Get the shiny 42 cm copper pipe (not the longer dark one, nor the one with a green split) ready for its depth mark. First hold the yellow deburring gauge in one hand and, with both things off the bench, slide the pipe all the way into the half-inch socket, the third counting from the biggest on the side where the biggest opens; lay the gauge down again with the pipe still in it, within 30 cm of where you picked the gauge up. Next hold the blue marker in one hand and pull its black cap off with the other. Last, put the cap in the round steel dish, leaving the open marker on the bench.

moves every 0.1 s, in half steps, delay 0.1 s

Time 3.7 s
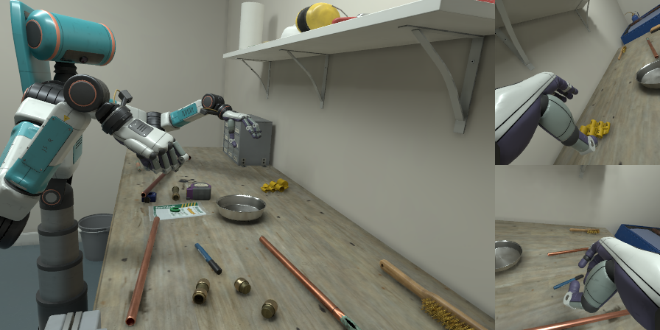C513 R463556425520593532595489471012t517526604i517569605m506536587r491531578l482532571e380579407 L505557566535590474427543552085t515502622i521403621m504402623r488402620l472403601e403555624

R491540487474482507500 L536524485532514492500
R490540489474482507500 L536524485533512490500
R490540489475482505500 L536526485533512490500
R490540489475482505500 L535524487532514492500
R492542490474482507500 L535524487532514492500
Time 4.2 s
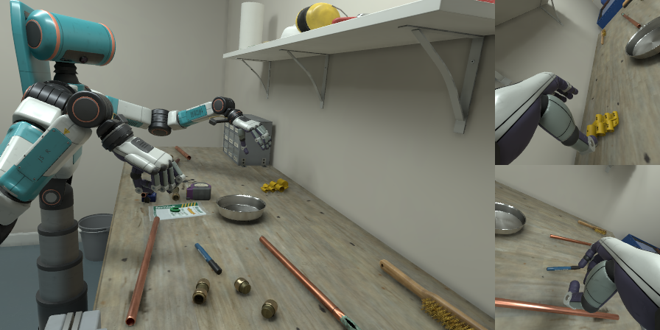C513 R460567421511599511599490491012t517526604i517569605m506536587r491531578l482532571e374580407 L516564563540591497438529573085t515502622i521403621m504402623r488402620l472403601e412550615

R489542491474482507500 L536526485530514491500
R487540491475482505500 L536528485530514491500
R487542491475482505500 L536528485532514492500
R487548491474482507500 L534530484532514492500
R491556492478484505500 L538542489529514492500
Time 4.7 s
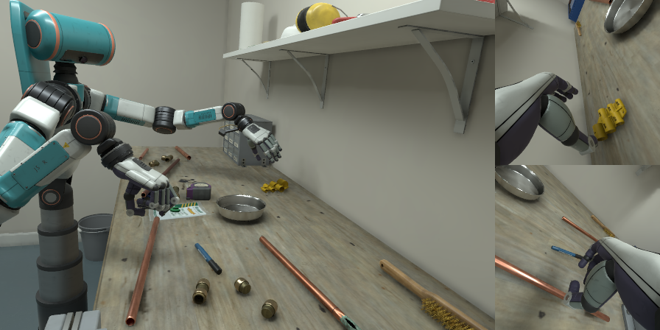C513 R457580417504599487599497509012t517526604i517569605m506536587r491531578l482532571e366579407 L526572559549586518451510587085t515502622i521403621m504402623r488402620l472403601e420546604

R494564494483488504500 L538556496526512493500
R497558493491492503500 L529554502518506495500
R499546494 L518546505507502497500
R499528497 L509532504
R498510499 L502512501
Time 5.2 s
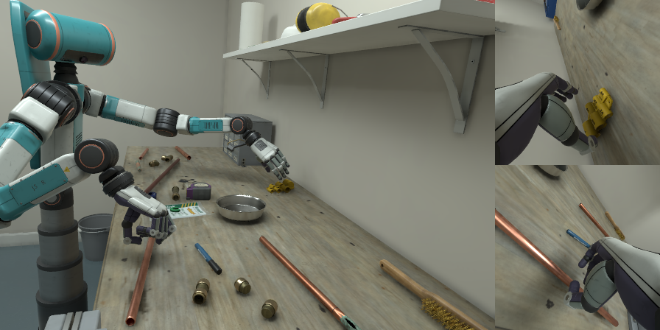C513 R456594416503598479599500516012t517526604i517569605m506536587r491531578l482532571e359582410 L534586560553581526456500590085t515502622i521403621m504402623r488402620l472403601e423548594

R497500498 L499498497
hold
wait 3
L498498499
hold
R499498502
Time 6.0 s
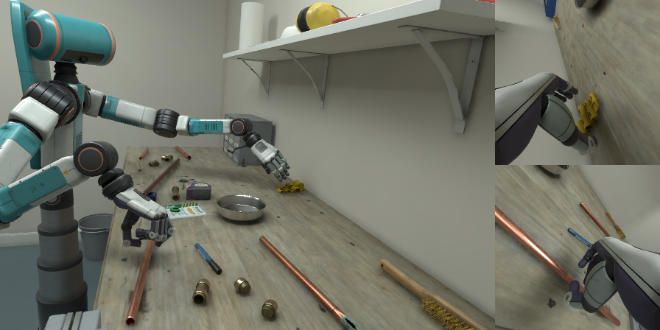C513 R456594416503598480599500516012t517526604i517569605m506536587r491531578l482532571e359582410 L534585559553581526456500590085t515502622i521403621m504402623r488402620l472403601e423549594

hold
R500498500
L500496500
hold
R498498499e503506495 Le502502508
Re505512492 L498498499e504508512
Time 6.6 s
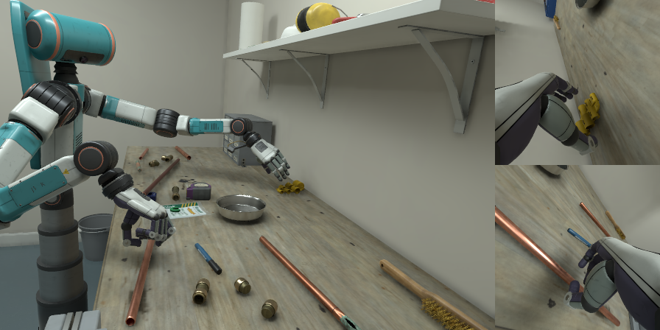C513 R456594416503598480599500516012t517526604i517569605m506536587r491531578l482532571e359583410 L534585559553581526456500590085t515502622i521403621m504402623r488402620l472403601e424548595

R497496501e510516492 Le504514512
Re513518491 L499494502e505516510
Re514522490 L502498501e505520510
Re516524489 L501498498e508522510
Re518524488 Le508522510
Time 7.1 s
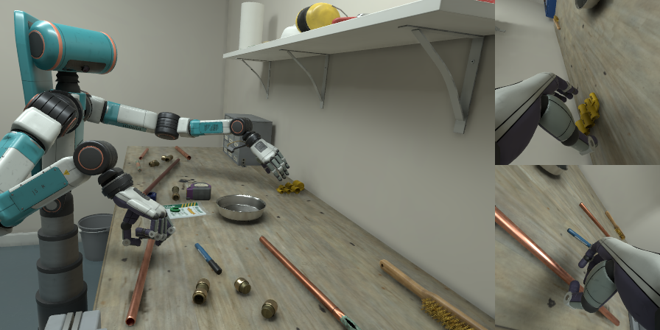C513 R456594416503598480599500516012t517526604i517569605m506536587r491531578l482532571e363588407 L534585560553581526456500590085t515502622i521403621m504402623r488402620l472403601e425554598

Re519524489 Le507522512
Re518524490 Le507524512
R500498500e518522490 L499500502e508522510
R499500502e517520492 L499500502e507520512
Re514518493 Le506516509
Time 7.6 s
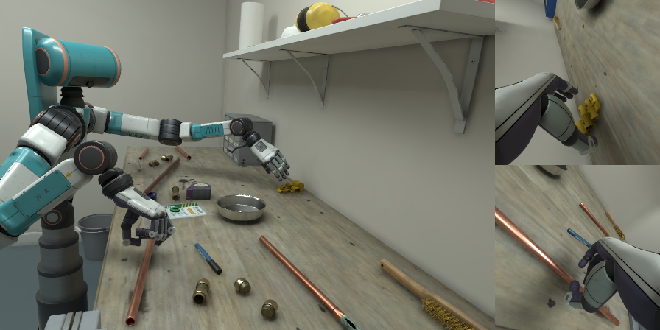C513 R456594416503598480599500516012t517526604i517569605m506536587r491531578l482532571e368595405 L534585559553581526456500590085t515502622i521403621m504402623r488402620l472403601e427560601

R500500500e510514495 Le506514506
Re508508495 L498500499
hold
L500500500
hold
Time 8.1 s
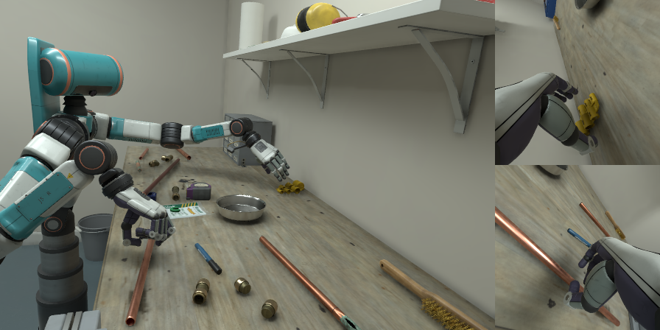C513 R456593416503598480599500516012t517526604i517569605m506536587r491531578l482532571e370597404 L534585560553581526456500590085t515502622i521403621m504402623r488402620l472403601e428562602

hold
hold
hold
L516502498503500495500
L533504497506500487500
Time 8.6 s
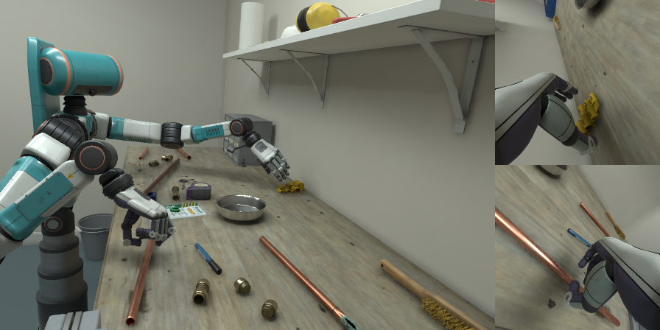C513 R456594416503598480599500516012t517526604i517569605m506536587r491531578l482532571e370597404 L535585560554580526456500590085t515502622i521403621m504402623r488402620l472403601e428562600

L540504493508502484500
L545506493509502482500
R502500501 L543506497506500483500
L532504499504500486500
L514500500503500492500
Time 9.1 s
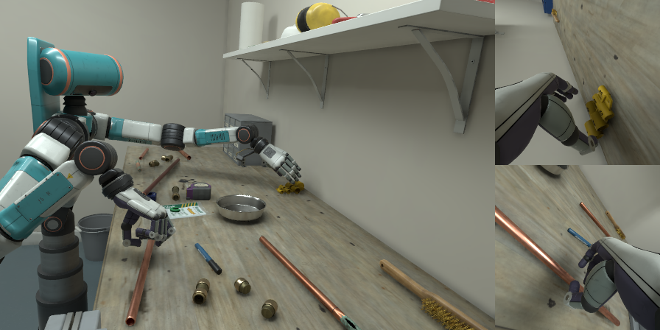C513 R456594416503598480599500516012t517526604i517569605m506536587r491531578l482532571e370597404 L547587558565569531457500590085t515502622i521403621m504402623r488402620l472403601e431562591

L504500500502500497500
R499500502
hold
R498500499 L499500497
R499504497 L501504498
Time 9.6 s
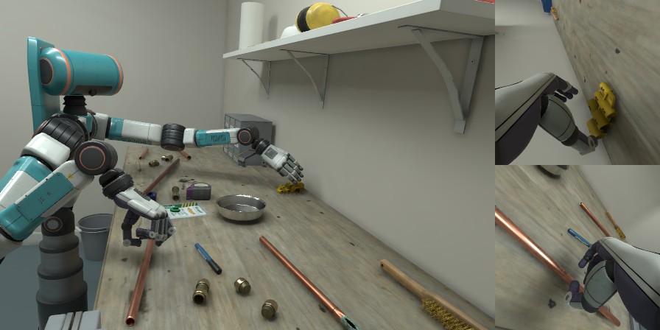C513 R456594416503598480599500516012t517526604i517569605m506536587r491531578l482532571e370597404 L548587558566568531457500590085t515502622i521403621m504402623r488402620l472403601e431562591

R499508497 L501508498
R500508500 L502510501
R500508500 L503510502
R498510499 L503510502
R498510499 L503508502
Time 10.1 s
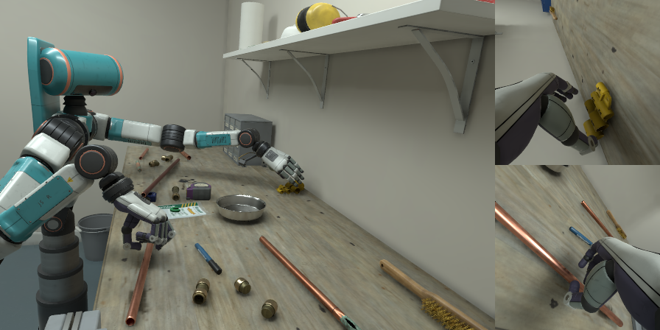C513 R456596415503598480599500516012t517526604i517569605m506536587r491531578l482532571e368598405 L548589558566568531457500590085t515502622i521403621m504402623r488402620l472403601e431563589

R500510500 L505508503
R499510497 L506508502
R499510497 L504508500
R498508499 L502506501
R500508500 L504508505
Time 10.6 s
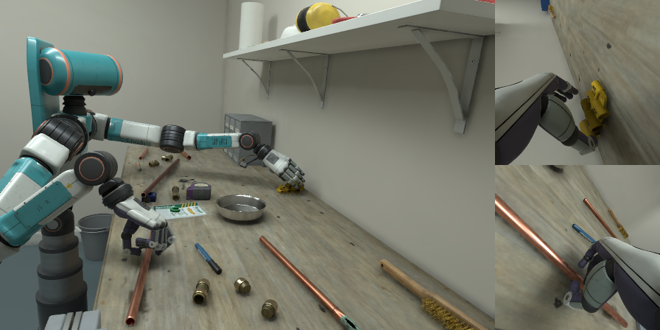C513 R456599415503598480599500516012t517526604i517569605m506536587r491531578l482532571e367599406 L550592559566568531457500590085t515502622i521403621m504402623r488402620l472403601e432563587

R498510499 L506508502
R499510497 L507508500
R499510497 L504506500
R500510500 L502504504
R497510501
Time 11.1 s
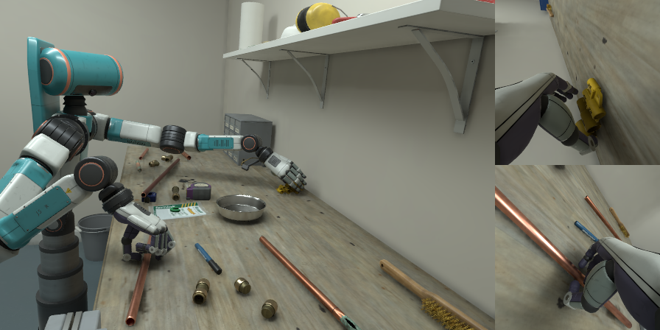C513 R457602415504598479599500516012t517526604i517569605m506536587r491531578l482532571e365600407 L551594560566568531457500590085t515502622i521403621m504402623r488402620l472403601e432563584

R498498499500500500500i500501501 L499498497
R499498502
hold
hold
hold
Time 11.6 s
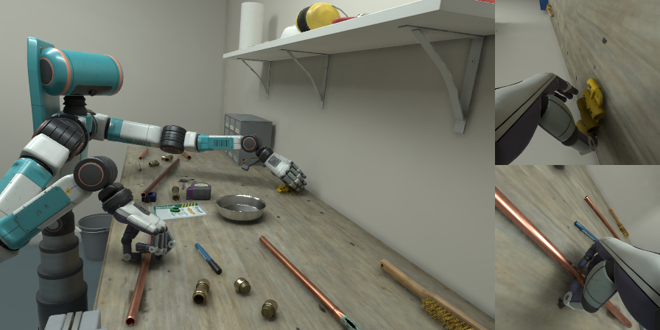C513 R456601415504598480599499516012t517526604i517570605m506536587r491531578l482532571e366600407 L551594559566568531457500590085t515502622i521403621m504402623r488402620l472403601e432563584

hold
Rt500502500i500498500
Rt500505500i500495500
hold
Ri500495500
Ri501495499
Ri501495499
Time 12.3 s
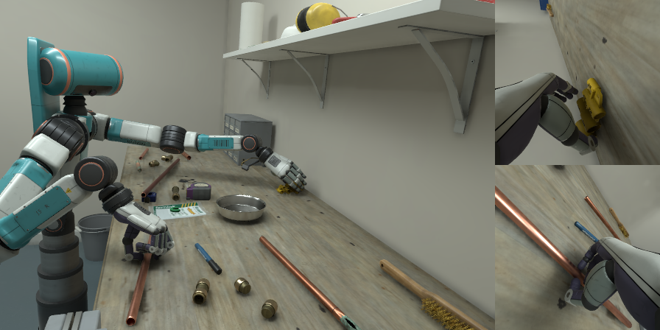C513 R457601415504598480599500516004t517531604i518564605m506536587r491531578l482532571e366600407 L551594559566568531457500590085t515502622i521403621m504402623r488402620l472403601e432563584

Rt501502500i501495499
Rt500503500i500495499
Rt500504500i500501500
R502500501t500506497i501494497m500500499r500500498l501500499
Rt502517490i504484489m500498496r500499496l501500497
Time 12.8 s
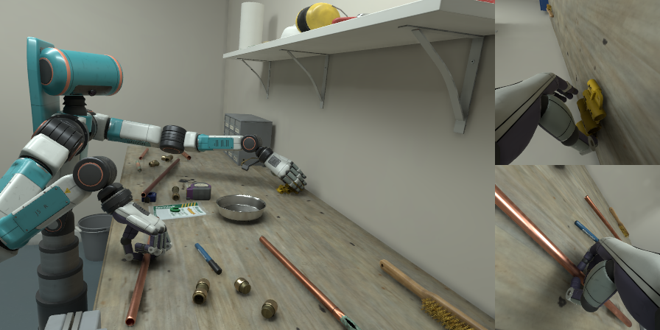C513 R456602415504598479599500516000t517533604i519561604m506536587r491531578l482532570e365600406 L551594559566568531457500590085t515502622i521403621m504402623r488402620l472403601e432563584

R500502500t504525482i506475479l502499496
R499502502t504526482i506476478m500498496r500499496l502499496
R499504502t504528480i507475478m500498496r500499496l502500496
Ri506476479m500498496r500499496l502500496
R498504499m500499496r500499496l501499496 L499500497
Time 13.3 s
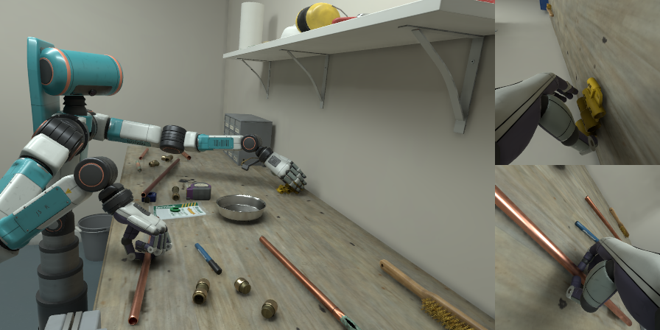C513 R456602415504598479599499516000t518535604i519558603m507533581r492530573l483531564e365600407 L551594559566568531457500590085t515502622i521403621m504402623r488402620l472403601e432563584

Rm500499496r500499496l501499496
Rm500499496r500499496l500499496
Rt504527479m500499496r500499496
Rm500499496r500499496l500500498
Rm500499496r500500496l500501499
hold
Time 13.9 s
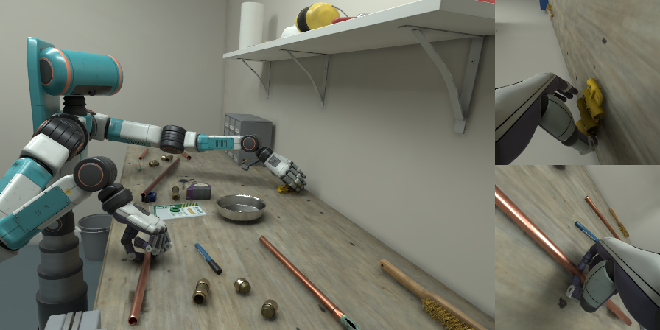C513 R456602415504598479599499516000t518535604i519558603m507531573r492529566l483530558e365600407 L551594559566568531457500590085t515502622i521403621m504402623r488402620l472403601e432563584

Rm500500497r500500497l500501499
hold
Rm500501498r500500497
L500502500
L500508504
R498504499 L498514506
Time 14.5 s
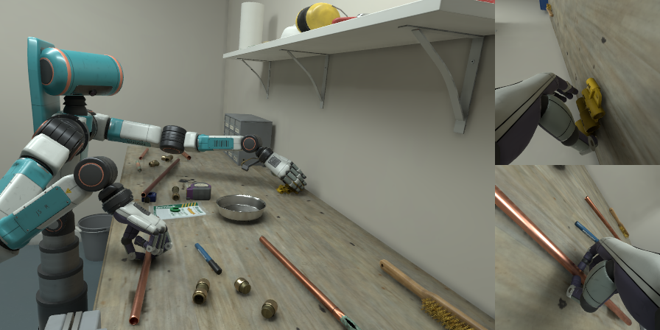C513 R456602415504598480599499516000t518536604i519559603m507532570r492529564l483531556e365600407 L551595560566568531457500590085t515502622i521403621m504402623r488402620l472403601e432563584

hold
L501504498
hold
hold
Lt500498500i500502501m500502500r500501500l500499500
